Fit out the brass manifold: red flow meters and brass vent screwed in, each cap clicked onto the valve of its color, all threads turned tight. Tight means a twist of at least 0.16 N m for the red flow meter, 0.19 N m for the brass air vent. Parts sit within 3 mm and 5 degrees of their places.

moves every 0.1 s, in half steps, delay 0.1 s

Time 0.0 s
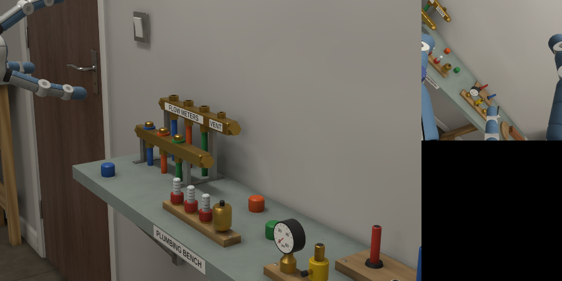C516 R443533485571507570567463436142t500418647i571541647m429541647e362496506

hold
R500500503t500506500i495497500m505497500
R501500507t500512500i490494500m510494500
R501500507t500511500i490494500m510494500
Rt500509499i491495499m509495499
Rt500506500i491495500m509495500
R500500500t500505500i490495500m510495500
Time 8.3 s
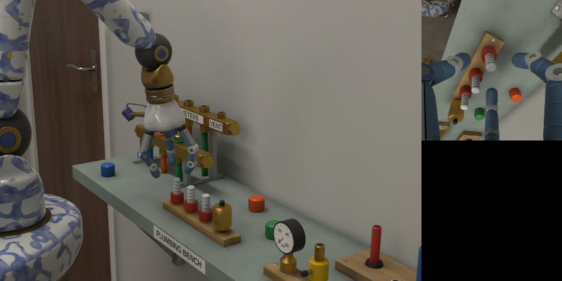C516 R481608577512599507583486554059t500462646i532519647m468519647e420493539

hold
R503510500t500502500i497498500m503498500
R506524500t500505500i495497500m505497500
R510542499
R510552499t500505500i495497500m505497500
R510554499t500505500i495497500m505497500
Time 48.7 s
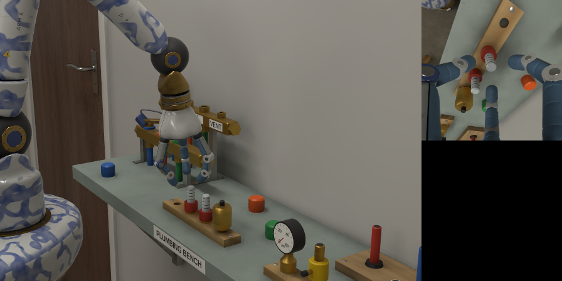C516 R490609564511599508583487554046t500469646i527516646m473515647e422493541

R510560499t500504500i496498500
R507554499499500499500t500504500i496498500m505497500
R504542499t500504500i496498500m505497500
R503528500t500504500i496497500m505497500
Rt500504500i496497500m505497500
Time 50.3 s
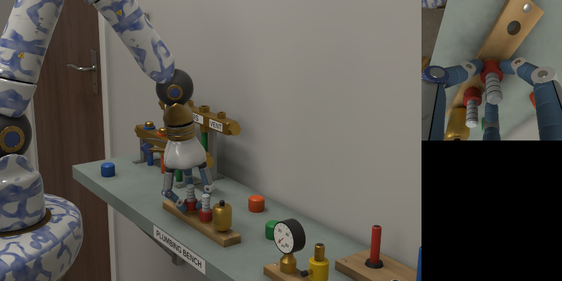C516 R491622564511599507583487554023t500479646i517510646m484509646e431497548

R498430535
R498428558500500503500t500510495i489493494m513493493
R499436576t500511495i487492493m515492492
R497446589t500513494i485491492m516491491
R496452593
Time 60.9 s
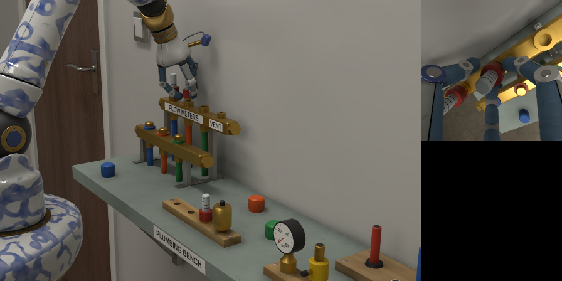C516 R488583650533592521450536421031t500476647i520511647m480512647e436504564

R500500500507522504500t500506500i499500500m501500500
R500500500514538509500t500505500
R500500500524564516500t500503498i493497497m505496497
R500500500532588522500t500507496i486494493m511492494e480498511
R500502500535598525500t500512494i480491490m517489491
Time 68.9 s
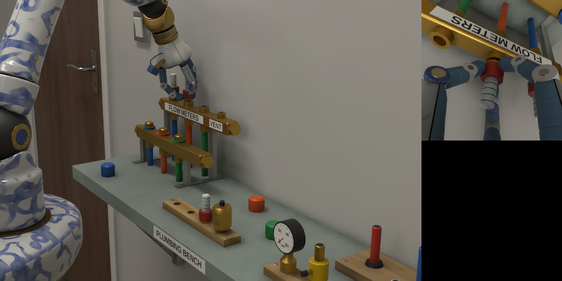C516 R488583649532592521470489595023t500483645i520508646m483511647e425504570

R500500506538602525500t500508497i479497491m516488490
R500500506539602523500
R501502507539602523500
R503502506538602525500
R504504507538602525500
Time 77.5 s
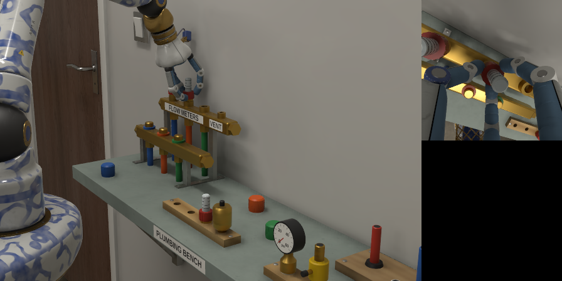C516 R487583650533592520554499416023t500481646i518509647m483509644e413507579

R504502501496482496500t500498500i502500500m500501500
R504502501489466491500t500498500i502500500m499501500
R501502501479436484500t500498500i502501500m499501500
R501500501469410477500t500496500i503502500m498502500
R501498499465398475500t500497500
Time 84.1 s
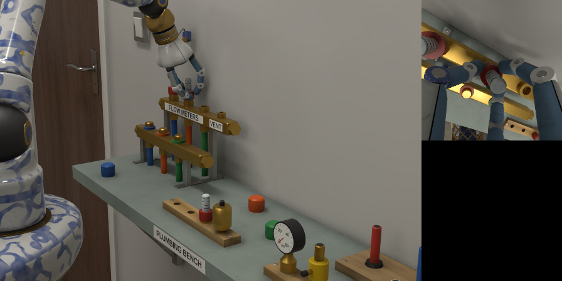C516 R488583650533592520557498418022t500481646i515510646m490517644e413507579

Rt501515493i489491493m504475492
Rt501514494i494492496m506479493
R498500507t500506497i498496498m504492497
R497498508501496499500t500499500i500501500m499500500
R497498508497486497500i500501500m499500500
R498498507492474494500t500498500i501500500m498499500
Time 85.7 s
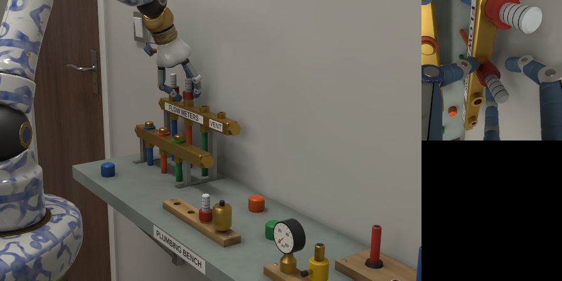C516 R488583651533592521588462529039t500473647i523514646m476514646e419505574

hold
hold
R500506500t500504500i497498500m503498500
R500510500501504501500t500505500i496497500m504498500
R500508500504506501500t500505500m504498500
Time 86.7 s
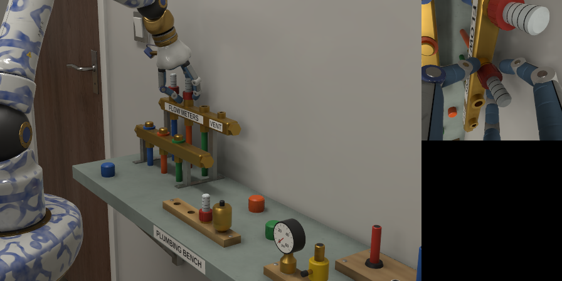C516 R488584651533592521592464516029t500475647i517510647m480512647e419505574

R500502500535600525500i496497500
R499502499536604526500t500501499i498500499m502498499
R500500500536604526500t500507498i491496496m510493496
R500500500534598523500t500512495i484493491m517489492
R497500500521560513500t500514494i480491488m520485489
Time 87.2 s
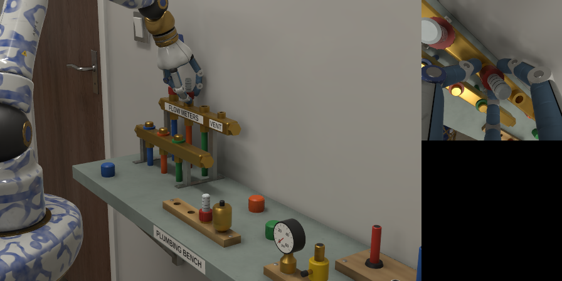C516 R488584651533592521568493427025t500479645i516505647m481515647e415506578

R496498501508522506500
R496498501t500509496i479496489m515482490
Ri478497489
Rt500507497i484498492m511486493
R496496501t500502499i494499498m504495498
R496494501499494499500t500499500i501500500m499500500
R496494501494482494500t500499500i501500500m499500500
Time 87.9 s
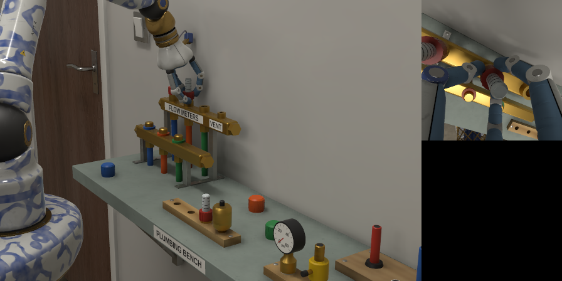C516 R488585651533592521554500416023t500482644i517502646m484518646e413507579

R496494501489466491500t500498500i501501499m499500500
R499496501482446487500t500497500i501501499m498500500
R500498500475428483500t500497500i502501499m497501499
R500498500472420480500t500499500
R500500500472418480500t500499501i503504500m498499500
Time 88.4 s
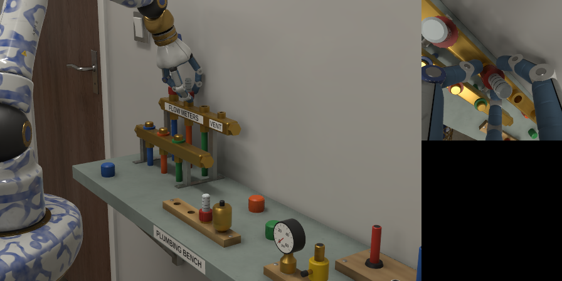C516 R488584651533592521584482450031t500478644i520504646m480519646e416506577

R500500500472420480500t500497502i504507501m498496501
R501498499472420480500i503507501m498495501
R500498500471420481500t500497501i502505500
R500500500472424483500m499498500
R500500500483452488500t500498500i500502500
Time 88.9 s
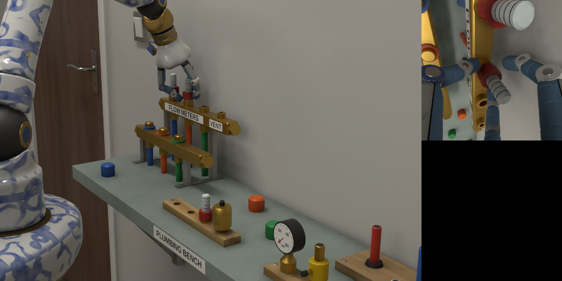C516 R488584651533592521591463518036t500475646i523511647m477515647e419505574

hold
R501498499500498500500
Rm500499500
R500500500
Rt500502500i498499500m502498500
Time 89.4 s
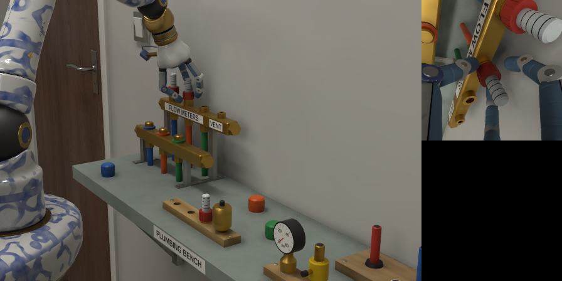C516 R488584651533592521583461540038t500473646i524513646m477514647e420505573

R500502500500502500500t500504500i496498500m504497500
R501504499501504501500i496498500m504497500
R500502500503506503500t500504500i496498500m505497500
R500500500504510501500t500499500i496498500m501500500
R500500500507522504500t500498500i496498500
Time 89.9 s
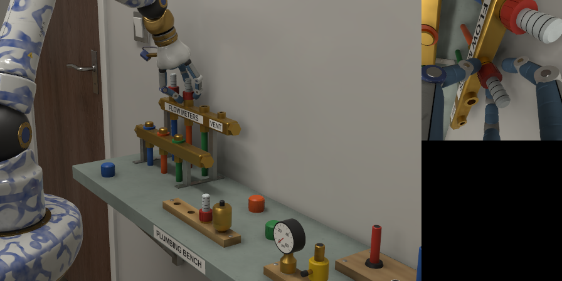C516 R488584651532592522585462536030t500476647i519511647m480511647e420505574

R500500500513536510500i496498500
R500502500524564516500i496498500
R500500500532590522500i496497500
R499500501535602525500i496497500
R500502500535602525500t500505498i493497496m508494496e474508519
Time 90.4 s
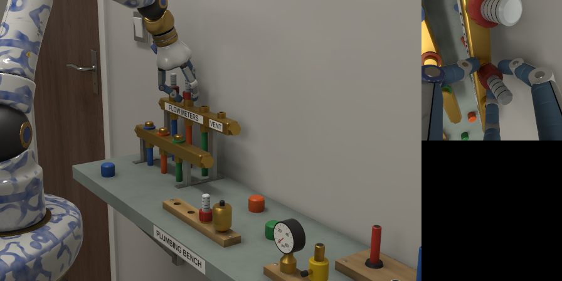C516 R488584651533592522594472479029t500474646i515508647m480513647e417506576

R499502499536604526500t500511496i486494492m515489493
R497500500535596525500t500515494i480491488m520485489
R496500501522562515500i481493489
Rt500508496i480497489m514481490
R494498500501504501500m512479490
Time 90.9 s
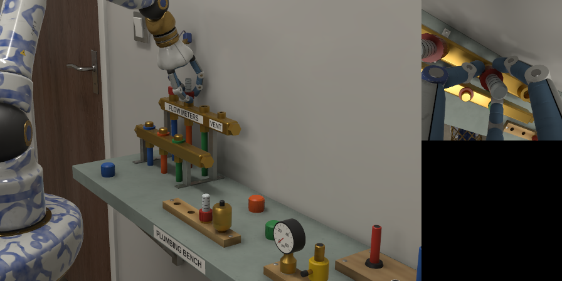C516 R489585651533592521555499417021t500482644i515501645m487518646e413507579

Ri479500490m511478491
hold
Rt500506498i486497493m511485493
R493496501500496500500t500502499i494500498m503494498
R493494501499492499500t500499500i500501500m499500500
R494494503496482496500t500499500i501501500
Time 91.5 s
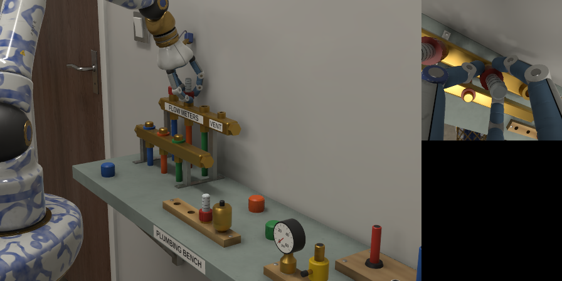C516 R488585651533592521554500416022t500481644i516500646m488519645e413507579

R496494501489468491500t500498500m498500500
R497496500482446487500t500497500i501500499m498499500
R499498501475428483500t500496500i502501498m497500499
R500498500472420480500t500499500
R500498500472418480500t500501500
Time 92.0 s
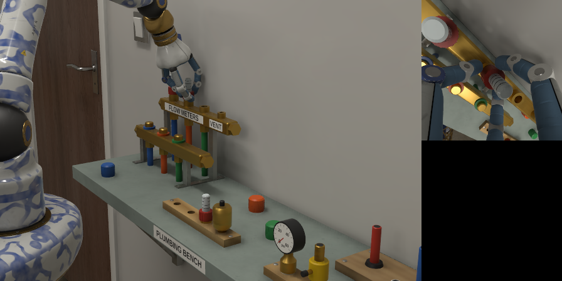C516 R488584651533592521580485443029t500478644i519503646m484521646e415506578

R501498499472420480500t500500501i503504501m497498501
R501500499472420480500t500497501i504508501m496496501
R500500500471420481500t500496502i503508502m495495501
R499500499472424483500i502506501
R500498500483452488500t500498501m498497500
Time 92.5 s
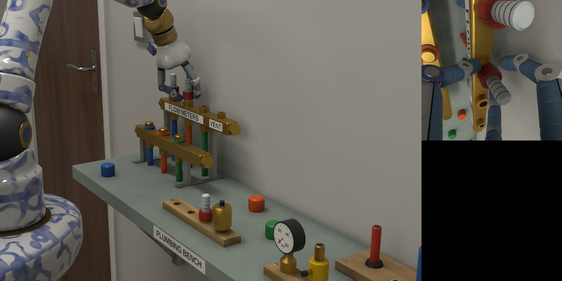C516 R488584651533592521591463518035t500475645i523510646m479517646e419505575

R500498500i500502500
R499500501500498500500m499499500
hold
Rt500502500i498499500m501498500
R500502500500502500500t500504500i496498500m503497500
R500504500501504501500
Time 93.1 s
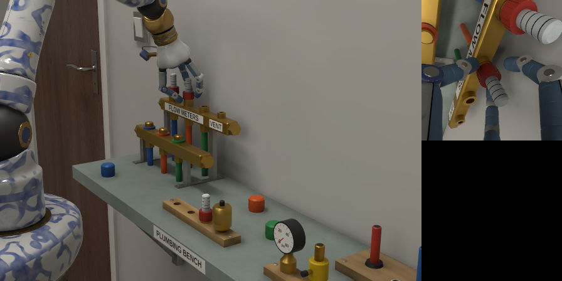C516 R488584651533592522583461539035t500475646i522513646m478513646e420505574

R500502500503506503500t500499500i496498500m504498500
R501500499503510503500i496498500m501500500
R500500500507522504500i496498500m499500500
R500500500514536509500i496498500
R500500500524564516500i496498500m499500500
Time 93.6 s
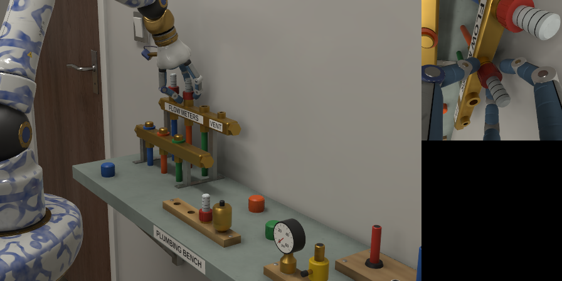C516 R488584651533592521587462530030t500474646i517510646m480512646e420505574

R501500499531590523500i496498500
R500502500535602525500i499500500m501500500
R500502500535604525500t500506498i492496496m508495497
R499500499535602525500t500512496i485492491m515490493
R497500500534596523500t500514494i480490488m519487490
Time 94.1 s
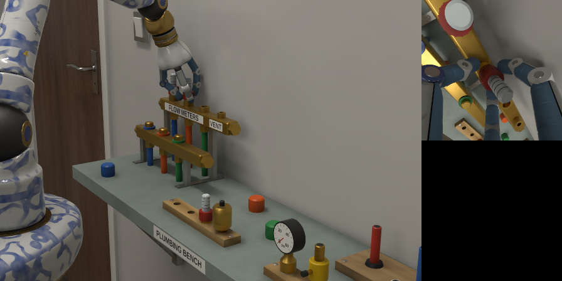C516 R488584651533592521585481450028t500476646i515508647m479514647e416506577

R496498501522562515500i481493489m517486490
R496498501510524504500i480497489m513483491
Rt500507497i479499490m511480491
hold
Rt500505498i486496493m511487494
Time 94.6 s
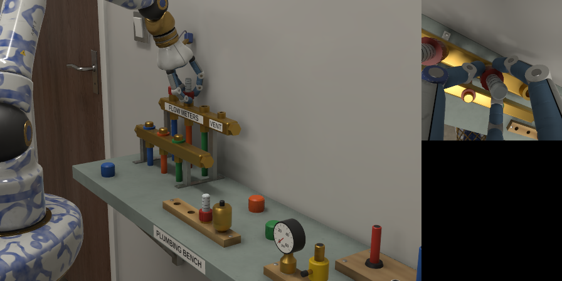C516 R489585651533592521554500416022t500482644i515501645m486518645e413507579

R494496500500496500500t500502499i495500498m503495498
R494494500499494499500t500499500i500501500m499500500
R496494501494482497500t500499500i501501500m499500500
R496494501490468493500t500498500m498500500
R497496500482446487500t500497500i501500499m498500500
R497498500475428483500i501501499m498500500
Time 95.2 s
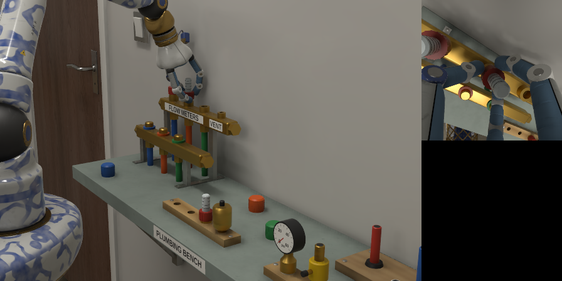C516 R488584651533592521564495423027t500480644i518503646m484520646e414506578

R500498500472420480500t500500499
R500498500472418480500t500501500
R500498500472418480500t500499501i502503500m499498500
R501500499472420480500t500497502i505507501m497496501
R501500499471420481500t500496502i504508501m496495501
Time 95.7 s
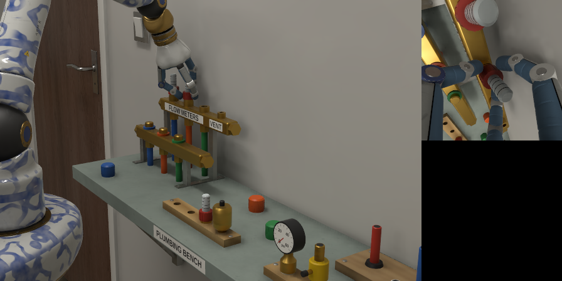C516 R487584651533592522594469487029t500479644i520504645m482520646e418505575

R500498500472424483500i503506501
R500498500483452488500t500498501m498498500
Ri500502500m499499500
Rt500499500m499499500
R500500500500500500500t500499500
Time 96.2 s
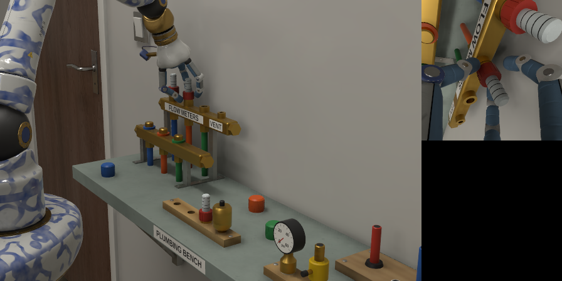C516 R488584651533592521583461540036t500474646i523512647m478515647e420504573

Ri500501500
Rt500502500i498499500m502498500
R500502500501502501500t500504500i496498500m504497500
R500504500501504501500i496498500m504497500
R500504500501506501500t500499500i496498500m504497500
R500502500503510503500i496498500m500499500
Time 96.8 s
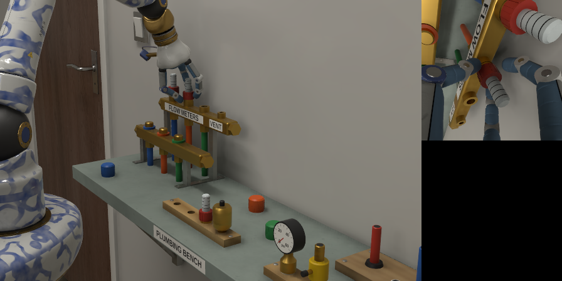C516 R488584651532592522584461538031t500476646i520511647m480512647e420504574

R500500500508522506500i496498500
R500500500514538509500i496498500
R500500500522564515500i496498500
R500500500529588522500i496498500e479506515
R500500500535600525500i499499499m503498499
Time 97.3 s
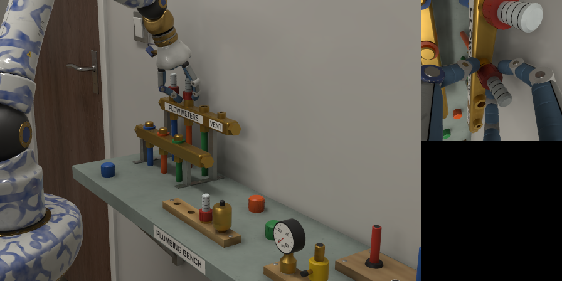C516 R488584651533592522593465507029t500475646i515509647m479512647e419505575

R500500500536604526500t500506498i492496495m510494496
R499500499536604526500t500512496i485492491m516489492
R497500500534596523500t500514494i480491488m520486488
R494500503522560515500m517485489
R496498501510524504500t500508496i479497490m513481490
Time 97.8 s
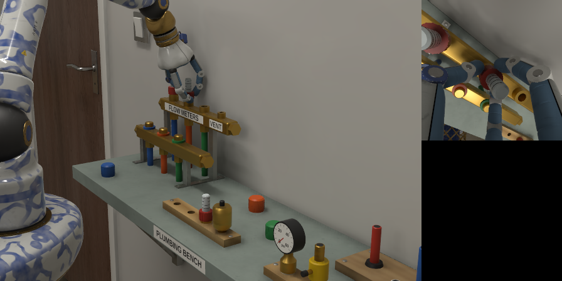C516 R488585651533592521558498418022t500481644i516501645m487518645e413507579

R494498500i479499490m511479491
Rm510478491
R493498501500498500500t500506498i486496493m511486493
R493496501500496500500t500502499i494500498m503494498
R493494501499492499500t500499500i500501500m499500500
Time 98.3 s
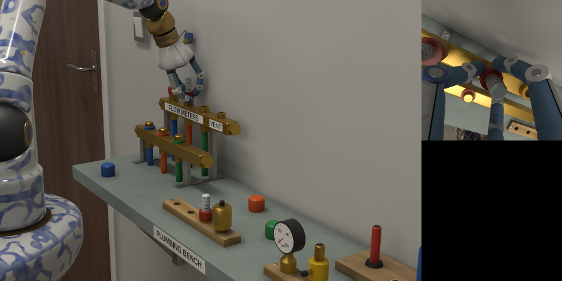C516 R489585651533592521554500416022t500481644i516500645m488519645e413507579

R493494501494482497500t500499500i501501500m499500500
R496496501489468491500t500498500m498500500
R497496500482446487500t500497500i500500499m498499500
R499496501475428483500t500497500i501500499m497500500
R500498500472420480500t500499500i501500498m498500499
